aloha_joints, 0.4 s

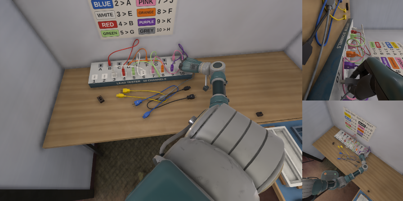R joints -3 33 53 63 90 -66 -138, 420 -640 79, 69 -42 -59, 64 73 23, 2, tips 11 34 124, 16 58 126, 7 45 63, -10 43 56, -22 42 50. Torso joints 785. Base. Head -45 57. Camera 100 -55 692, 38 -38 -84, -71 -71 0
[-0.045, 0.577, 0.932, 1.095, 1.578, -1.144, -2.405, 0.02, 0.011, 0.034, 0.124, 0.016, 0.058, 0.126, 0.007, 0.045, 0.063, -0.010, 0.043, 0.056, -0.022, 0.042, 0.050, 0.785, 0.000, 0.000, 0.000, -0.783, 1.001]

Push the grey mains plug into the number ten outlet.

[-0.047, 0.579, 0.932, 1.102, 1.576, -1.144, -2.397, 0.00, 0.018, 0.063, 0.112, 0.022, 0.028, 0.111, 0.007, 0.045, 0.063, -0.010, 0.042, 0.056, -0.021, 0.041, 0.051, 0.785, 0.000, 0.000, 0.000, -0.782, 1.001]
